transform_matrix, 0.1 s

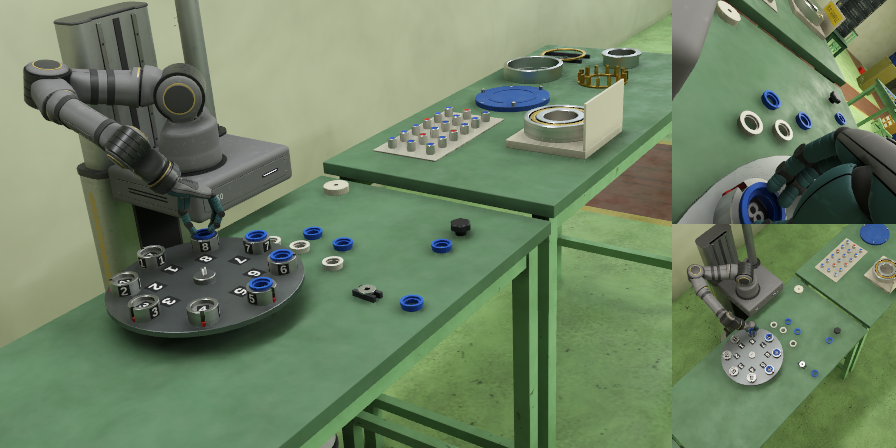R 256 -163 92, 1 1 -100, 57 82 1, 20, tips 13 22 104, 19 55 104, 5 53 104. Base. Camera 1505 -1183 783, -61 68 -41, 77 63 -9
matrix: -0.825 0.566 0.010 0.256 0.566 0.825 0.009 -0.163 -0.003 0.013 -1.000 0.092; gripper: 0.020; thumb: 0.013 0.022 0.104; index: 0.019 0.055 0.104; middle: 0.005 0.053 0.104
base: 0.000 0.000 0.000

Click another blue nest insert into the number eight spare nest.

matrix: -0.825 0.564 0.011 0.255 0.565 0.825 0.007 -0.163 -0.005 0.012 -1.000 0.093; gripper: 0.004; thumb: 0.014 0.031 0.102; index: 0.019 0.054 0.105; middle: 0.005 0.052 0.104
